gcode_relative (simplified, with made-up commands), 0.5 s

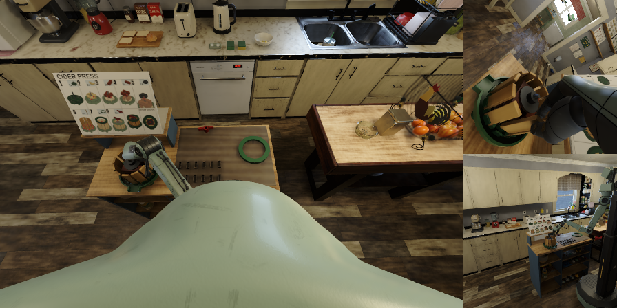R 490 446 1000, 34 5 -94, 7 99 8, 0, tips 19 43 149, 22 67 151, 8 54 76, -14 52 67. Base. Camera 97 2 1743, 50 1 -87, 3 -100 0

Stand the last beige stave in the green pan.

G91 G1 X-1.2 Y1.9 Z-19.0 A-2.1 B-0.1 C-2.4 S0.0
